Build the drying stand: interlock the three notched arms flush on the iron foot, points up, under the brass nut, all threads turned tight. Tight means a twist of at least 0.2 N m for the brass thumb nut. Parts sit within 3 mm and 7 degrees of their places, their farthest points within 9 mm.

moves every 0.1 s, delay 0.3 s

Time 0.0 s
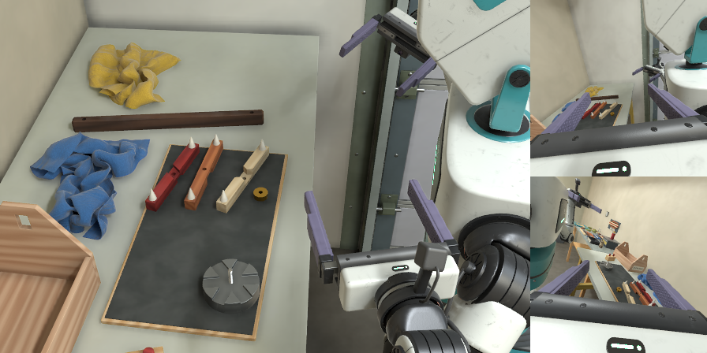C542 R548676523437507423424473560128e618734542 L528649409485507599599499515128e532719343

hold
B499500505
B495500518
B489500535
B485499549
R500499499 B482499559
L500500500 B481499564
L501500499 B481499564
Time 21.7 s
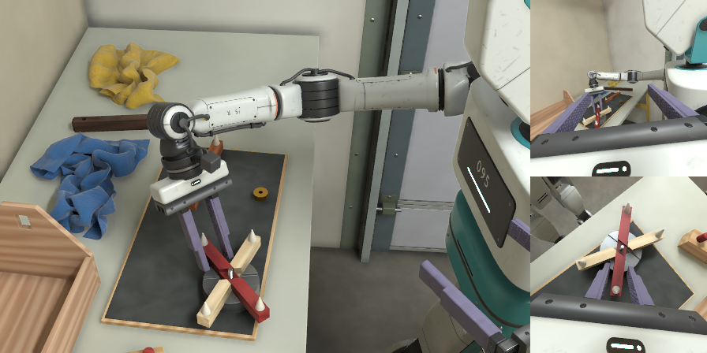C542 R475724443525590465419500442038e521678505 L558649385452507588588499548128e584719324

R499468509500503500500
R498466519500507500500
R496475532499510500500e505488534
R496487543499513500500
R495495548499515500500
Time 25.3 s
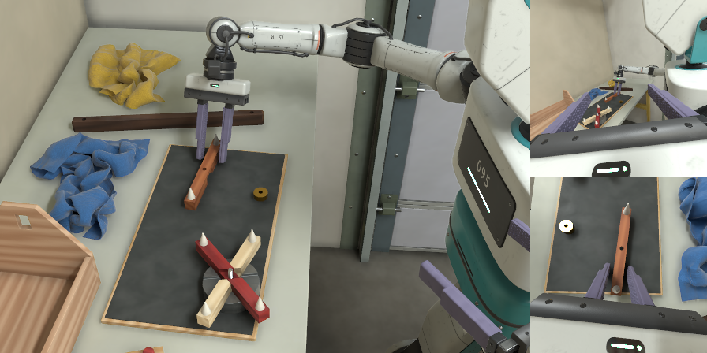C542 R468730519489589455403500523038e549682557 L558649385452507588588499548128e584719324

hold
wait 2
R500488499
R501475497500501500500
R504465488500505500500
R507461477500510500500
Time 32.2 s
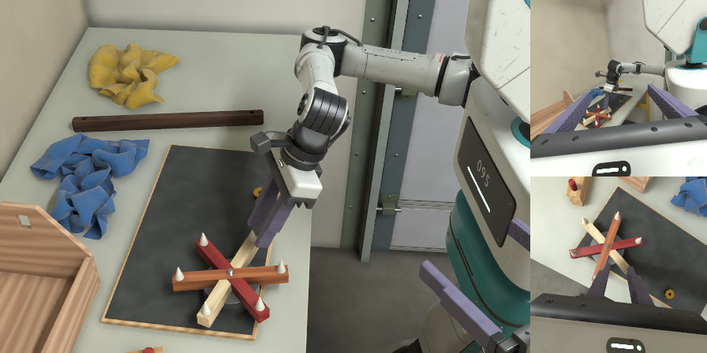C542 R494708449466594493467495594043e526665528 L558649385452507588588499548128e584719324

R501501533505485493500
R500502534505485493500
R500503534505485493500
R501504533505485493500e512495517
R501507534505485493500e512492516
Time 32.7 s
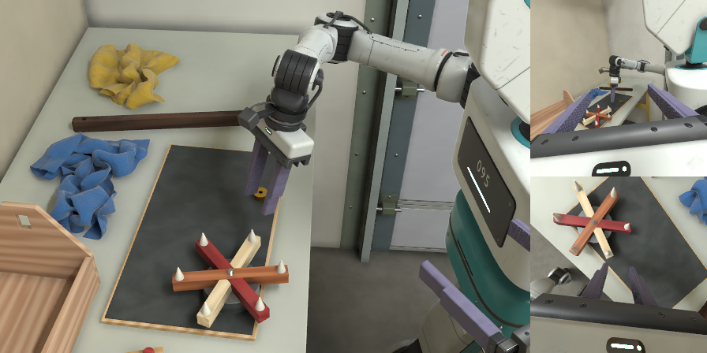C542 R494707468481598493441494581046e533666540 L558649385452507588588499548128e584719324

R500510534505485493500e510498513
R500517531504486493500e508503510
R500523526504488494500e507508509
R500523516503493497500
R500520507501497499500
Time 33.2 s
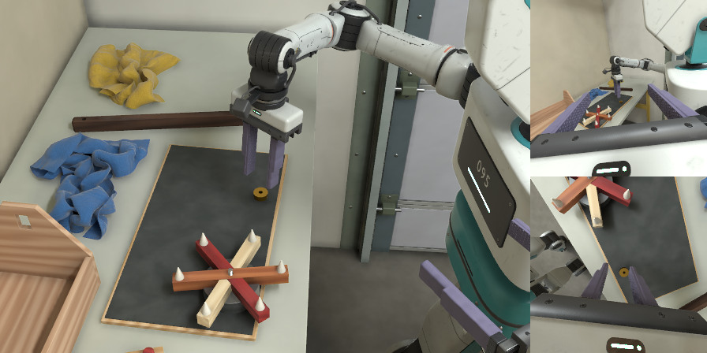C542 R495712487496600498420498560046e539665548 L558649385452507588588499548128e584719324

R500512502
hold
hold
R500500500
R500501500
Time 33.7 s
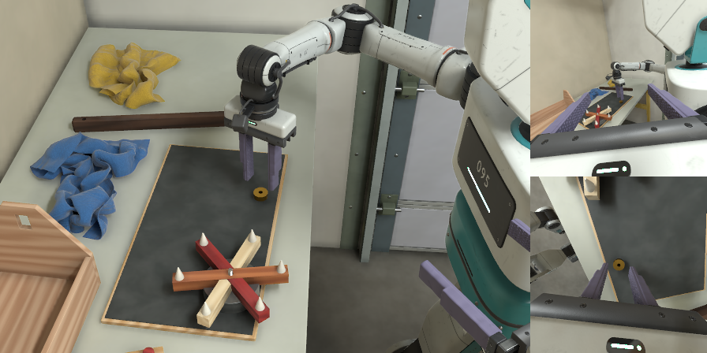C542 R495721493501600500415500552046e540669550 L558649385452507588588499548128e584719324

R500507500
R500514500
R499517500
R499516500
R500514500
R500511500
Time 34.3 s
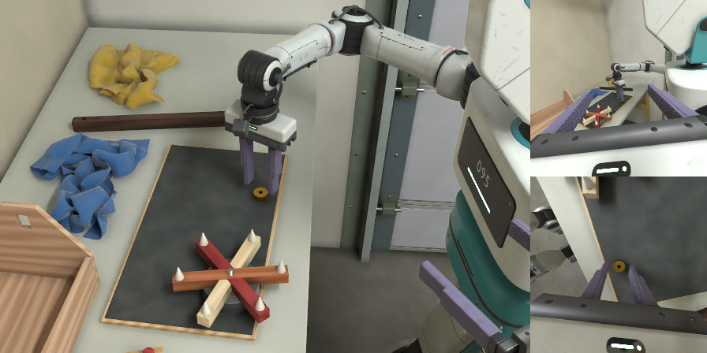C542 R495725493500600500415500552046e541671551 L558649385452507588588499548128e584719324

R500506500
hold
hold
R500500499500500500460
R500500499500500500460
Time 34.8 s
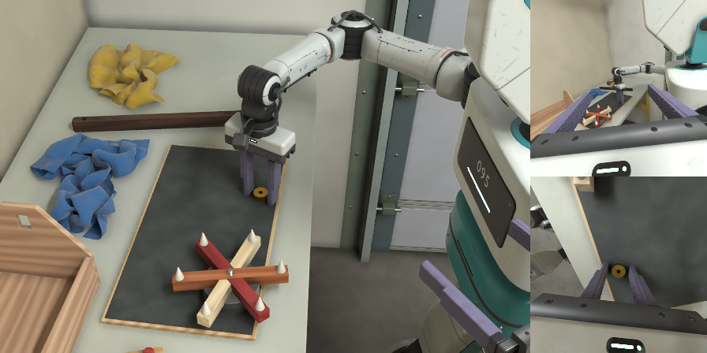C542 R495731493500600500415500552046e541673551 L558649385452507588588499548128e584719324

R500500500500500500460
hold
R500500500500500500472
hold
hold
hold
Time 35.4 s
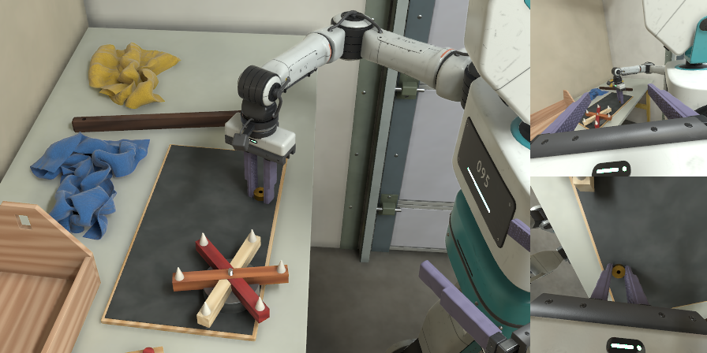C542 R495731492500600500415500552027e541673551 L558649385452507588588499548128e584719324

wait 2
R500488499 L490508502498500499500
R500474497500498500500 L479517505496499497500
R498464489500493500500 L470526507494498496500
R496461481500488500500 L464533510492498496491
R494468474500484500500e485482480 L461537512492498495500
R494479472500482500500e486479479 L461538513492497495468
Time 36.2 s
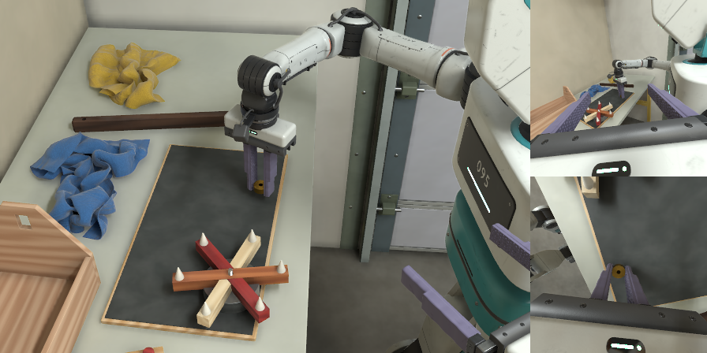C542 R494721490500600500412500548027e539669549 L550655387451513586587498549128e585721326

R494487471500481500500e486485477 L463538514491497495500
R494491471500482501500e487491477 L464538515491497495461
R495495471500482500500e489488477 L464538515491497495500
R494496471500482500500e491487478 L464538516491497495474
R494497471499482501500e490492476 L465538516491497495500
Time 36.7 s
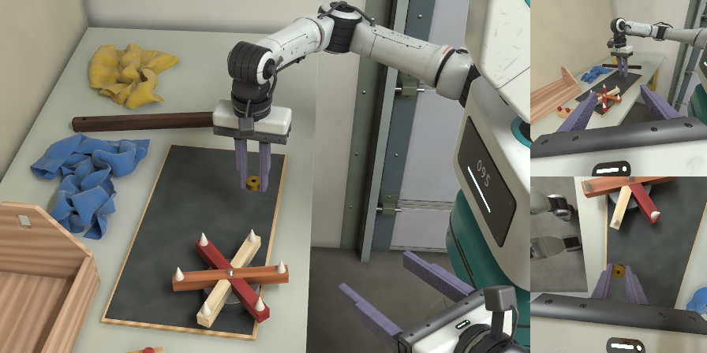C542 R491710475500600500401500516027e531661536 L529676395451531581585498552075e586725330

R494499471499481500500 L465539516491497495494
R494500471500481500500 L466537516492497495500
R494501471500482501500 L467536515493497495500
R494501471499482501500 L470533515494498496500
R494501471499482500500 L473530515495498497500
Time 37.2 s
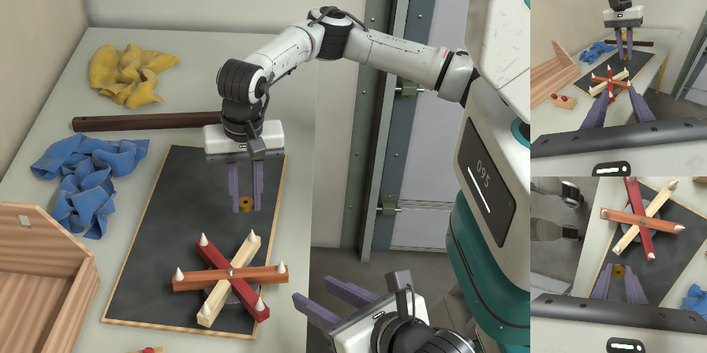C542 R488709459500600500402500480027e525657522 L510697405452549573583499556046e580725333

R494502471500482500500 L479525513496498499500
R494503471500482501500 L486517510498499500500e495505512
R495505472500482501500 L493509506
R495507474500483500500
R496511479500487500500
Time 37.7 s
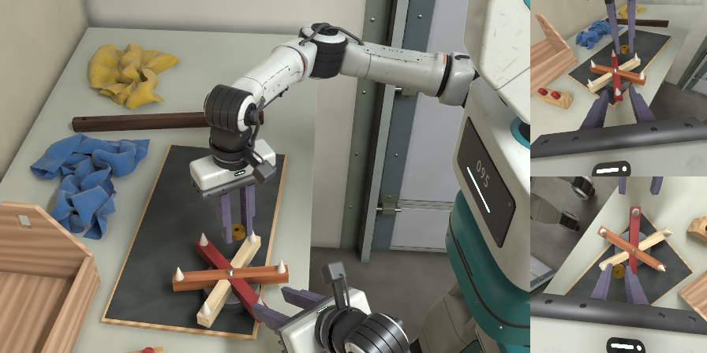C542 R484710444500600500413500451027e522657510 L498712412453557567582500558046e575726338

R497513487499492501500
R498508494499496501500
hold
hold
hold
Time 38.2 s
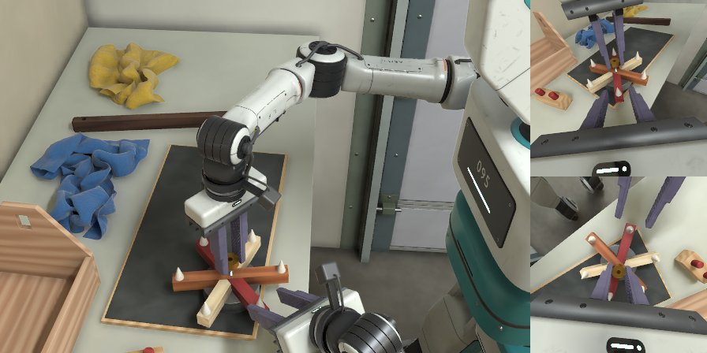C542 R482715433500600500428499431027e521659497 L497713413452557567581500558046e575727340

R500500501
R500501501
R500503500501500499500
R500504500
R500504500
R500504501
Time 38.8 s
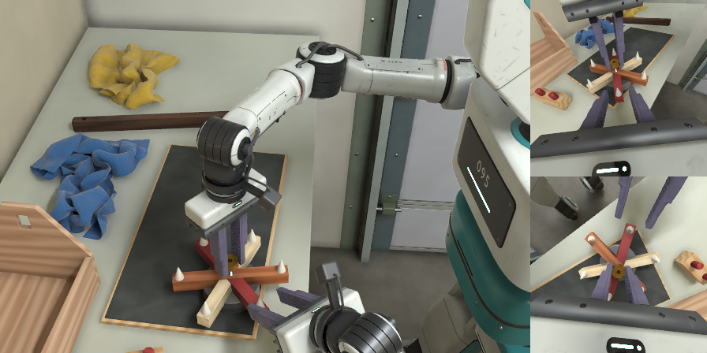C542 R482715434500600500428500431027e521659497 L497713413452557567581500558046e575727340

R500505500
R500505500
R500504500
R500502500
hold
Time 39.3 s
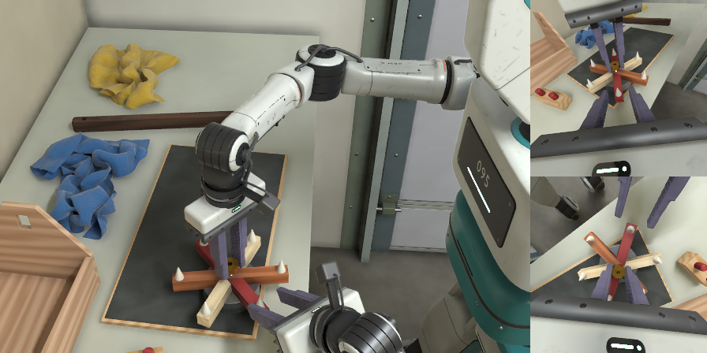C542 R482718434500600500428501431027e520660497 L497713413452557567581500558046e575727340

hold
R500502500500523500500 L497507504
R500502500500546500500 L494513507
R500503500500554500500 L492515509
R500503500500555501500 L492516510
R500502500500555501500 L493515509499500499500
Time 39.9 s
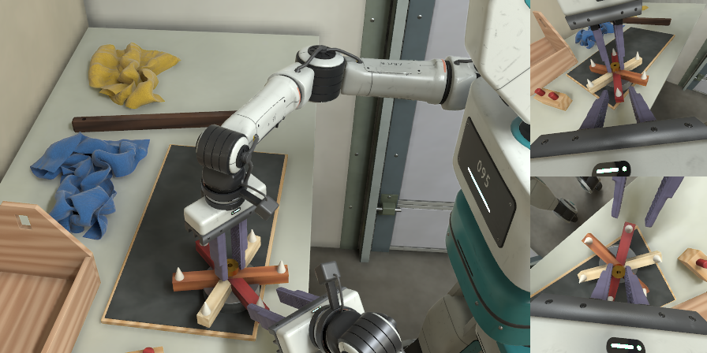C542 R482718434500600501414501450027e520660497 L497715414452557567581500558046e575728341

R500502501500555500500 L494513507499500499460
R500502501500555500500 L496507504500499500460
R500502501500555500500 L499502501500500500460
R500502500500555500500 L500500500500500500460
R500502500501555500500 L500500500500500500478
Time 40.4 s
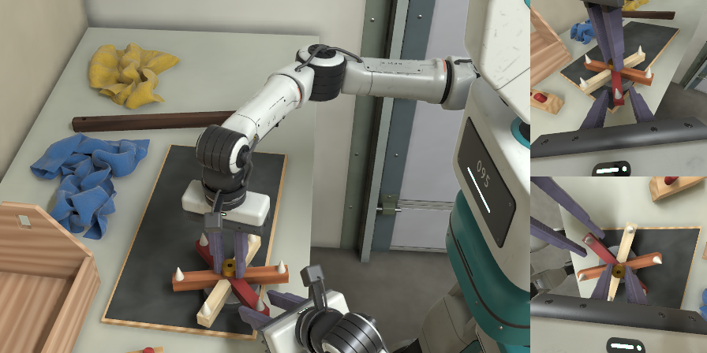C542 R482718434500600500413500549027e520660497 L493723418453558566581500558046e575730344

R500502500501554501500
R500502500501554501500
R500502501500555500500
R500502500500555500500
R500502500501555500500 L500501500
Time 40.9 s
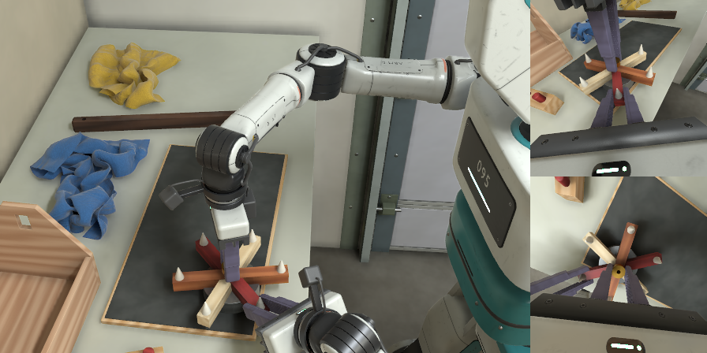C542 R482718434500600500497500600027e521659497 L493723419452558566581500558022e575730344

R500502500501555500500
R500502500501555500500
R500502500501555500500
R500502500501555500500
R500502500500551500500
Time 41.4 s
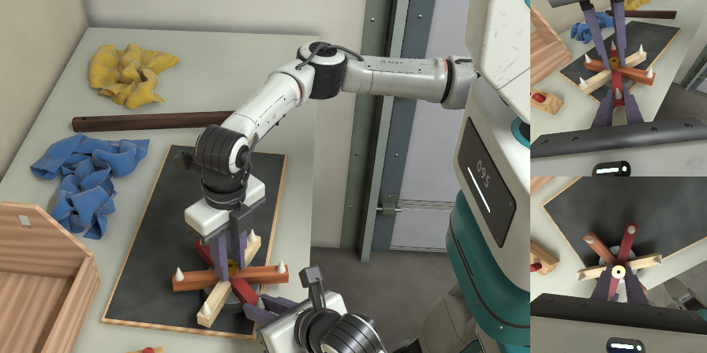C542 R482718434500600500584499554027e521659497 L493723419452558566581500558022e576730344

R500502500500532500500
hold
hold
hold
R500500500
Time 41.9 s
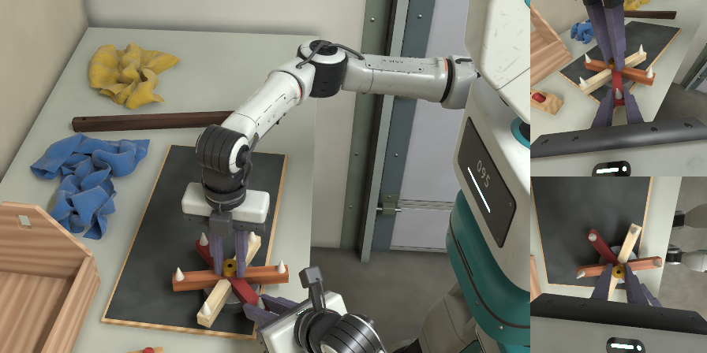C542 R482718434500600500597500477027e521658497 L493723419452558567581500558022e576730344

hold
hold
hold
R500500500500500500511
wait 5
R500501500500492500500
R500502500500471500500
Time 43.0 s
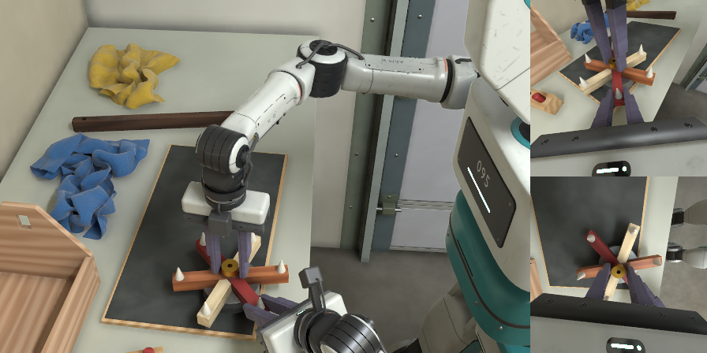C542 R482718434500600500597500477038e521658498 L493723419452557567581500558022e576730344

R500502500500453500500
R500501500500447500500
R500500500500447500500
R500499500500446500500
R499499499500446500500
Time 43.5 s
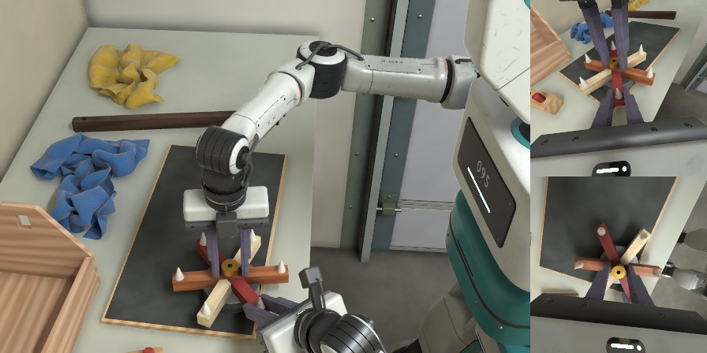C542 R482719434500600500596500527038e521659497 L493723419453557567581500558022e576730344

R499500499500446500500
R500500500500446500500
R500500500500446500500
R500500500500447500500
R500500500500447500500
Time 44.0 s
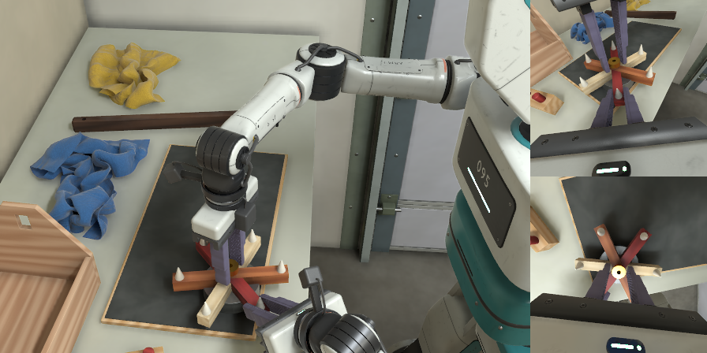C542 R482719433500600501527499596038e521660497 L493723419453557567581500558022e576730344

R500500500500446500500
R500500500500446500500
R500500500500446499500
R500500500500446499500
R500500500500447500500
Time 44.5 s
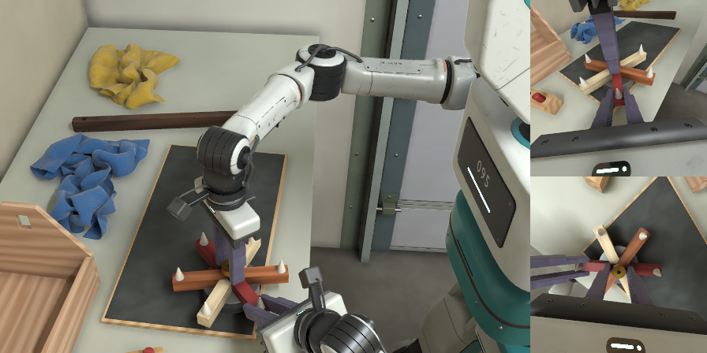C542 R482719433500600500431499573038e520660497 L493723419453557567581500558022e576730344

R500500500499447500500
R500500500500446500500
R500500500500446500500
R500500500500446499500
R500500501500446499500
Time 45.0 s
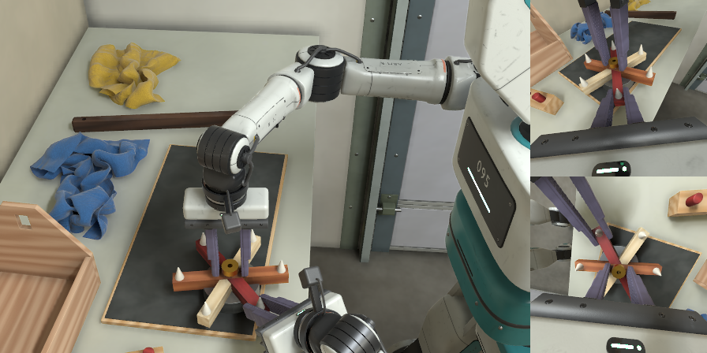C542 R482718433500600500402500479038e520661498 L493723419452557567581500558022e576730344

R500500500500446500500
R500499500500446500500
R500499500500447500500
R500500500500447500500
R500500500500446500500
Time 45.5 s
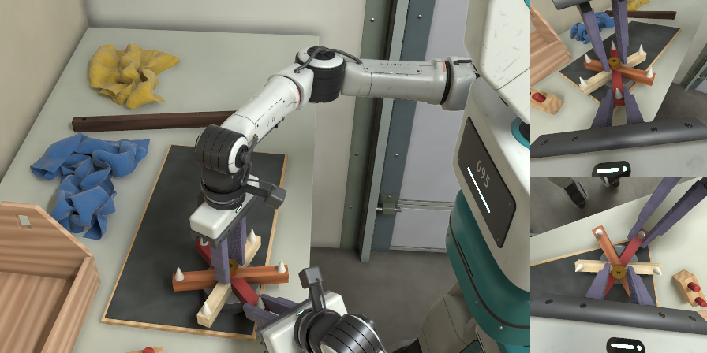C542 R482718434501600500468500405038e520661497 L493723419453557567581500558022e576730344

R500500500500446500500
R500500500500455500500
R500500500500476500500
R499500500500493500500
hold
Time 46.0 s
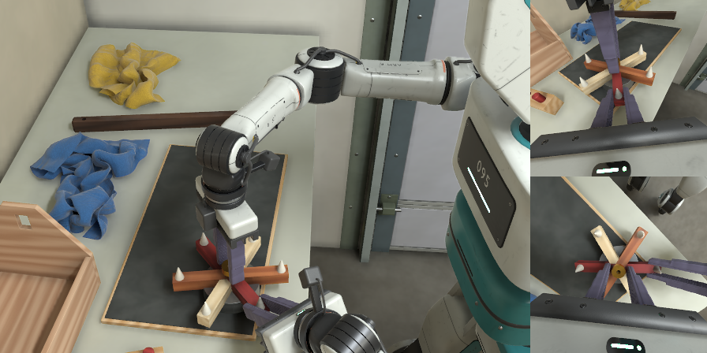C542 R482718434501600500563500422038e520661497 L493723419453557567581500558022e576730344

R500500500500500500484
hold
hold
hold
hold
hold
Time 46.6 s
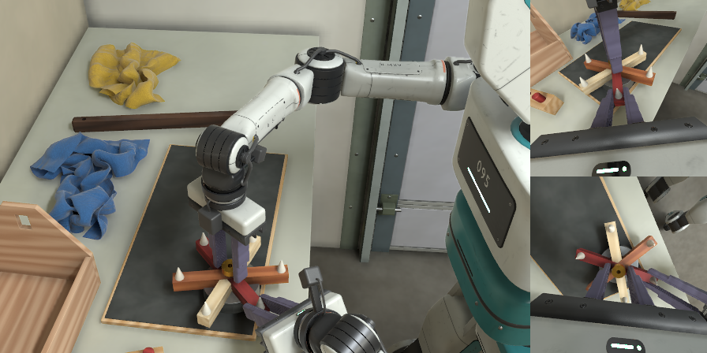C542 R482718434500600500573500431038e520661497 L493723419453557567581500558022e576730344

R500500500500509500500
R500500500500530500500
R500500500500547500490
R500500500500553500500
R500500500500553500500
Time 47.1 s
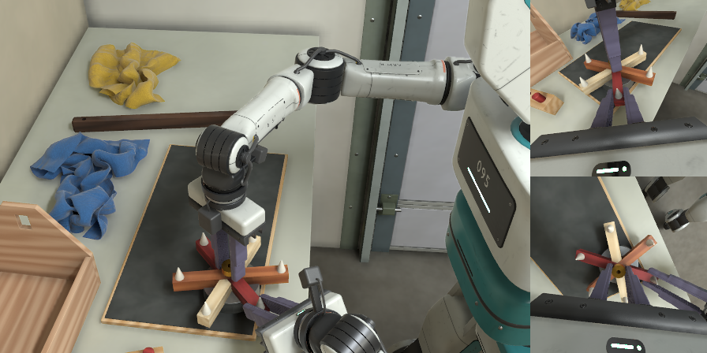C542 R482718434501600500564500423029e520661497 L493723419453557567581500558022e576730344

R500500500500553500500
R500500500500554500500
R500500500500554500500
R500500500500554500500
R500500500500554500500
